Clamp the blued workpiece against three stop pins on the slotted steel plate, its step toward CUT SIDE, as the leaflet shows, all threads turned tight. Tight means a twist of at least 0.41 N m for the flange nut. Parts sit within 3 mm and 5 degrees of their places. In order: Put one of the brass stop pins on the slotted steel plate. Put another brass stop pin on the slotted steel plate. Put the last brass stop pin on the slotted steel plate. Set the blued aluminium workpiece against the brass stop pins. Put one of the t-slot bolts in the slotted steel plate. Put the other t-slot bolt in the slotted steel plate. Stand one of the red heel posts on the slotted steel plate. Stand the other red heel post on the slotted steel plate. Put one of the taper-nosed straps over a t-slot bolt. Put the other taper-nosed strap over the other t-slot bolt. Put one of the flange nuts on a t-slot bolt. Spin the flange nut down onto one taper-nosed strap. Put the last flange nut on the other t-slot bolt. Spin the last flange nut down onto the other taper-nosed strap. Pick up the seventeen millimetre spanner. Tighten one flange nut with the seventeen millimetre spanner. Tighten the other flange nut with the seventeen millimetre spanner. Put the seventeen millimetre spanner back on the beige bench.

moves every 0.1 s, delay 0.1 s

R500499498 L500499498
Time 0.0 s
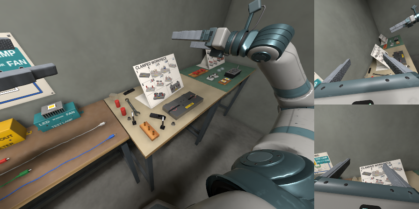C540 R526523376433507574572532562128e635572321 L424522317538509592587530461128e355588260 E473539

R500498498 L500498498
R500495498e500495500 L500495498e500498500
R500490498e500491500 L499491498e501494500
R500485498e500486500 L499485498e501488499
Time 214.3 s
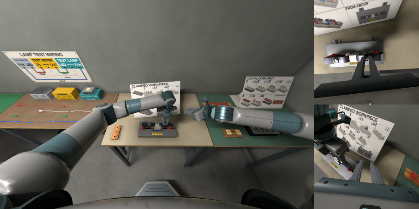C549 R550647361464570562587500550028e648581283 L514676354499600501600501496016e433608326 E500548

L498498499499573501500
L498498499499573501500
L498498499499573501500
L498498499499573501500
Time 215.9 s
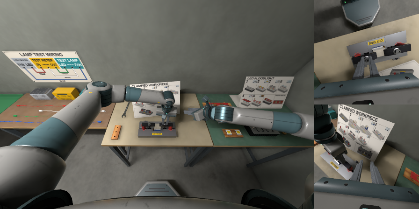C549 R550647361464570562587500550028e648581283 L514676353500600501403500522016e433584336 E500548

L498498499500561501500
L498498499500539501500
hold
hold
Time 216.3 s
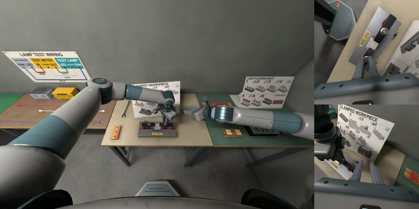C549 R550647361464570562587500550028e648581283 L514676353500600500440500580016e434581337 E500548

hold
hold
L498498498500500501512
hold
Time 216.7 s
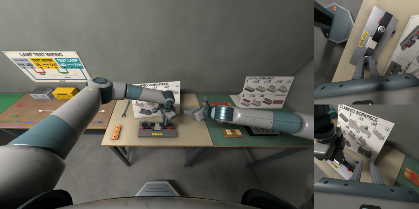C549 R550647361464570562587500550028e648581283 L514676353500600500444500583016e435580337 E500548

hold
hold
L500500499501499500500
L499500499501493500500
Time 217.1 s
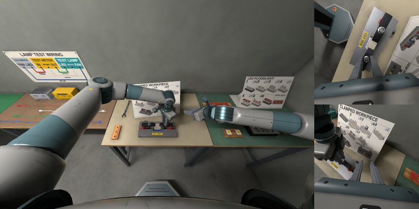C549 R550647361464570562587500550028e648581283 L513676353499600500444499583028e435580337 E500548

L499500498501483500500
L498500498500465499500
L499499498500449499500
L499499499500438499500
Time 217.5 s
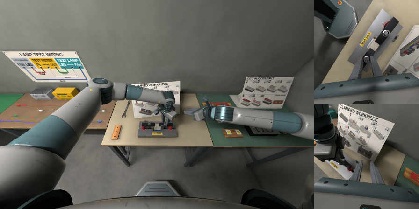C549 R550647361464570562587500550028e648581283 L513676353499600501426499567028e435581337 E500548

L499499499501433500500
L499499499501432500500
L499499499501431500500
L499499499501431499500
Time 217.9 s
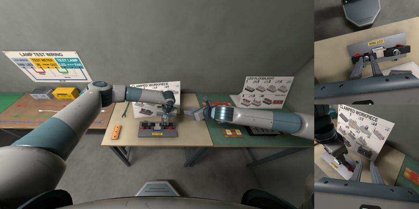C549 R550647361464570562587500550028e648581283 L513676353499600500400499499028e434585336 E500548

L499499499501431499500
L498500498501431499500e498519494
L499499499501432499500
L499499499501432500500
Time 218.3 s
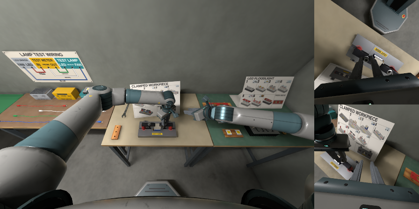C549 R550647361464570562587500550028e648581283 L513676353499600501430500428028e433589334 E500548

L499499499501431500500
L499499499501431500500
L499499499501431499500
L499499499501431499500
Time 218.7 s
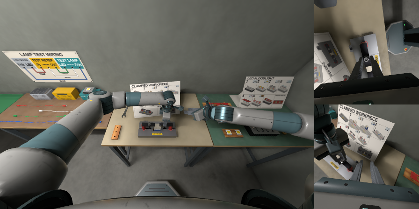C549 R550647361464570562587500550028e648581283 L513676353499600500501500400028e432595332 E500548

L499499499501431499500
L499499499501432500500
L499500499501432500500
L499500498501432500500
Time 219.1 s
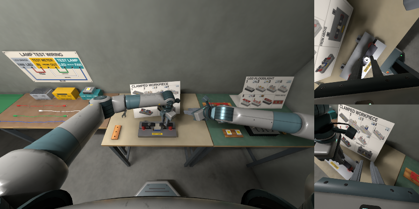C549 R550647361464570562587500550028e648581283 L513676353499600500571501430028e432601330 E500548

L499499499501431500500
L499499498501431500500
L499499499501431500500e506524487
L499500499501431499500
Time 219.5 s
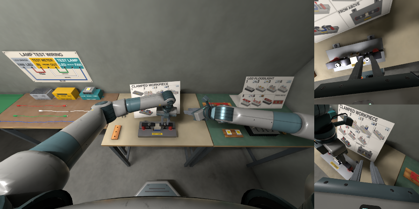C549 R550647361464570562587500550028e648581283 L513676353499600500600501501028e433607327 E500548

L499499499501431500500
L499499499501431500500
L499499499501435500500
L499500499501453500500
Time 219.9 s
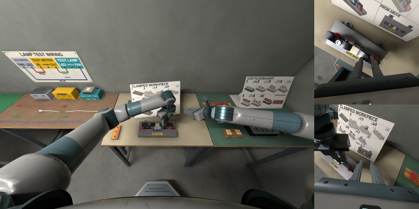C549 R550647361464570562587500550028e648581283 L513676353499600500570500571028e435615322 E500548

L499499499
hold
hold
hold
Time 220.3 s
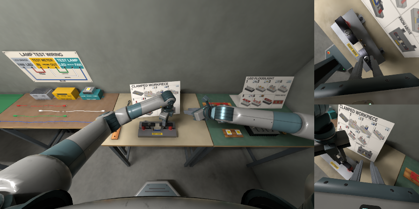C549 R550647361464570562587500550028e648581283 L513676353499600501545500589028e436619320 E500548

L499499499500500500472
hold
hold
hold
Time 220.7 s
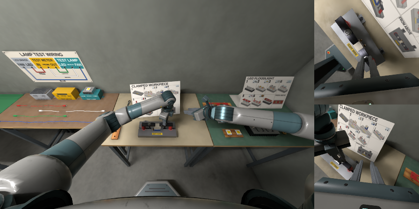C549 R550647361464570562587500550028e648581283 L513676353499600500545500590016e436619320 E500548

L499499498500504500500
L499499498500522500500
L499499499500544500500
L499499499499561500500
L499499499499568500500
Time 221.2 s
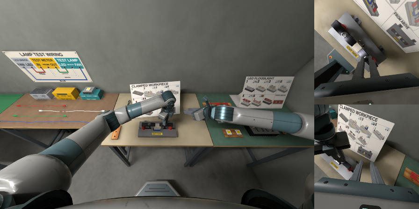C549 R550647361464570562587500550028e648581283 L513676353499600501562500579016e435617321 E500548

L499499498499570500500
L498499498499570500500
L498499498499570501500
L498499498499570501500
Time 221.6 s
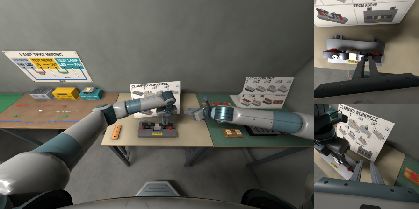C549 R550647361464570562587500550028e648581283 L514676353499600501599501512016e433609326 E500548

L498499498499571501500
L498499498498571501500
L498499498499571501500
L498499499499571501500
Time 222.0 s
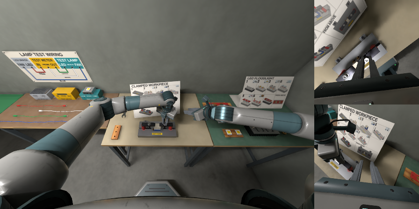C549 R550647361464570562587500550028e648581283 L514676353500600501578501437016e432602329 E500548

L498499499499571501500
L498499499499571501500
L498499499499570501500
L498499499499570501500
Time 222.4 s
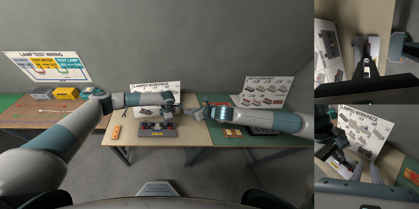C549 R550647361464570562587500550028e648581283 L513676353500600501508501400016e432595332 E500548

L498499498499571501500
L499499498500571501500
L499498498500571501500
L499498498499571501500
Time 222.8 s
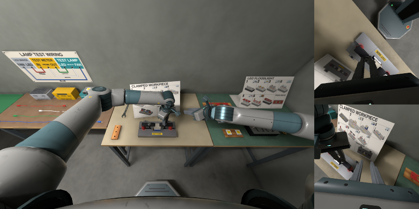C549 R550647361464570562587500550028e648581283 L513676353500600501434501425016e432590334 E500548

L499498498499571502500
L498498499499571502500
L498498498499570501500
L498498499499570501500
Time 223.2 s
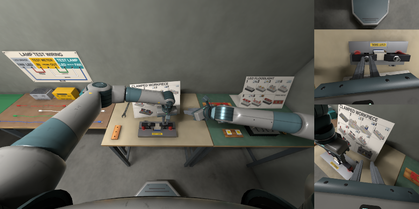C549 R550647361464570562587500550028e648581283 L514676353500600501400500496016e433585336 E500548

L498499499499571501500
L498499499499567501500
L498498499500549501500
L498498498500527501500
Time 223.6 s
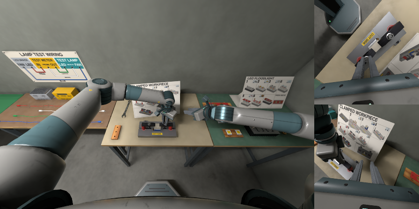C549 R550647361464570562587500550028e648581283 L513676353500600501428500569016e434581337 E500548

hold
hold
hold
hold
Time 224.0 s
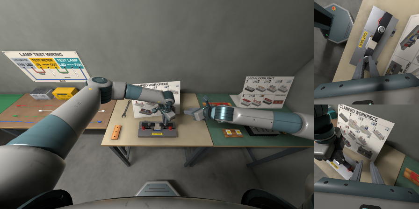C549 R550647361464570562587500550028e648581283 L513676353500600501446499584016e434580337 E500548

L499499499500500501512
hold
hold
L499499499
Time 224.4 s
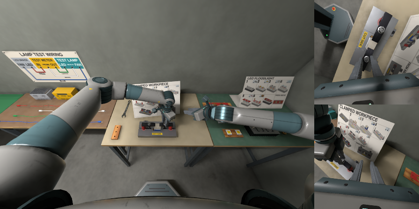C549 R550647361464570562587500550028e648581283 L513676353499600501446499584028e435580337 E500548

L499499499500496500500
L499500499500488500500
L499500499500474500500
L499500499500456499500
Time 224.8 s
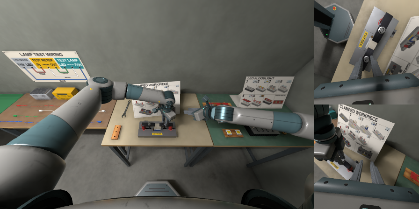C549 R550647361464570562587500550028e648581283 L513676353499600501442499582028e435580337 E500548

L499499499501443499500
L499499498501435499500
L499499499501433500500
L499499499501431500500
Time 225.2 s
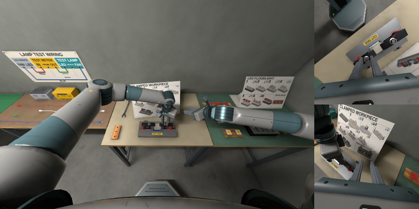C549 R550647361464570562587500550028e648581283 L513676353499600501407499538028e434583336 E500548

L499500499501431499500
L499499499501431499500e498519494
L499499499501431499500
L499499498500431499500
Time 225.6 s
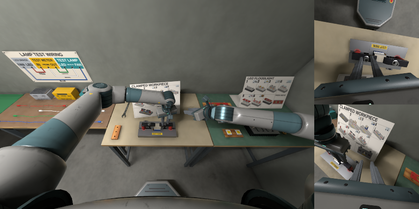C549 R550647361464570562587500550028e648581283 L513676353499600501408499462028e433587335 E500548

L499499499501431500500
L499499499501432500500
L499499499501432500500
L499500498501432499500
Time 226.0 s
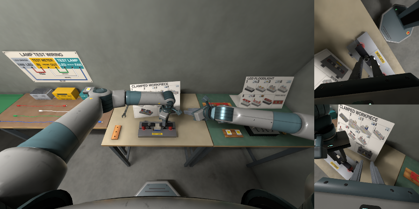C549 R550648361464570562587500550028e648581283 L513676353499600500462500408028e433593333 E500548

L499499499501431499500
L499499499501431499500
L499499499501431500500
L499500499501431500500
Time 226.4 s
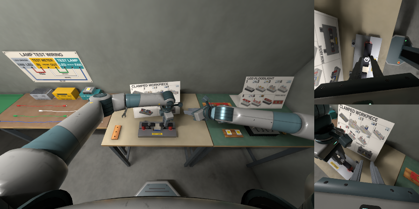C549 R550648361464570562587500550028e648581283 L513676353499600500538501408028e432599331 E500548

L500499499501431500500
L499499499501431500500
L499499499501432500500
L499499499501432500500
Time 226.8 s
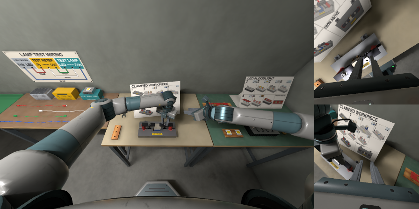C549 R550648361464570562587500550028e648581283 L514676353499600500592501462028e433605328 E500548

L499499498501432500500
L499499499501431500500
L499500499501431500500
L499500499501431500500
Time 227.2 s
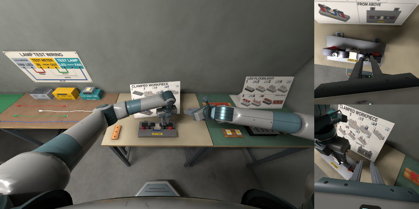C549 R550648361464570562587500550028e648581283 L514676353499600500593501538028e434611324 E500548

L499499499501443500500
L499499499501464500500
hold
hold
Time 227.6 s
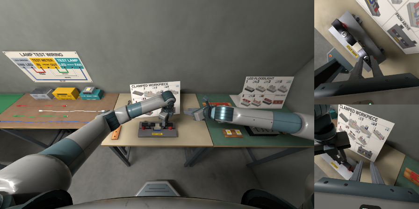C549 R550648361464570562587500550028e648581283 L513676353499600500550500587028e436618320 E500548

hold
hold
L499499499500500500472
hold
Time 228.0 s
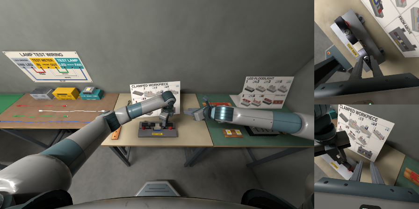C549 R550648361464570562587500550028e648581283 L513676353499600500546500589028e436618320 E500548

hold
hold
L499499499500512500500
L499499499500533500500
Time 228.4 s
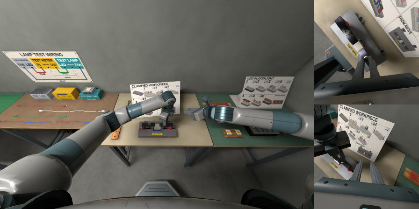C549 R550648361464570562587500550028e648581283 L514676353499600500546500589016e436618320 E500548

L498499499500553500500
L498499498500565500500
L498499498499569500500
L499499498499570500500
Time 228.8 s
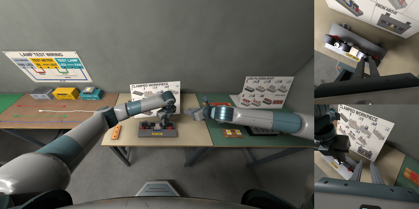C549 R550648361464570562587500550028e648581283 L513676354499600501587500549016e434613323 E500548

L499499498499571501500
L498499498499571501500
L498499498499571501500
L498499498499571501500e501482509
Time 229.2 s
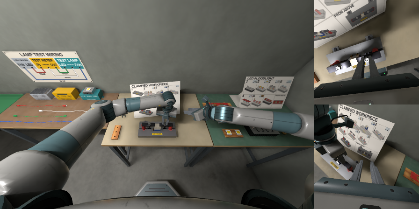C549 R550648361464570562587500550028e648581283 L514676353499600501596501471016e432606327 E500548

L498499499499571501500
L498499499499571501500
L498499499499570501500
L498499499499570501500
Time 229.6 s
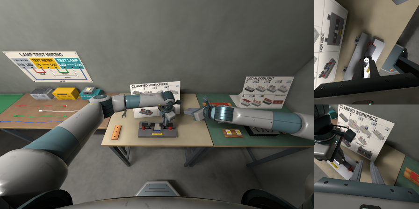C549 R550648361464570562587500550028e648581283 L514676353500600501545501411016e432600330 E500548

L498499499499571501500
L498499498499571501500
L498498498499571501500
L499498498500571501500
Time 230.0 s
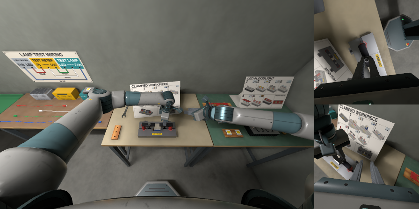C549 R550648361464570562587500550028e648581283 L513677353500600501467501405016e432593333 E500548

L499498498499571501500
L499498498499571502500
L499498498499571502500
L498498498499571501500
